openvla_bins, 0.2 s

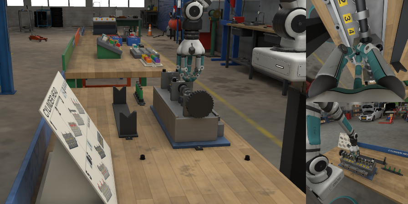R 143 -94 1407, -1 96 26, -53 -23 82, 10, tips 0 -11 146, 8 -10 145, 11 8 146, -2 13 146, -9 -6 146. Base. Camera 466, 1 -96 -26

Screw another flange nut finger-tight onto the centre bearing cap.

128 127 127 128 128 128 16 128 127 128 130 127 128 129 129 128 128 130 128 126 128 128 128 128 128
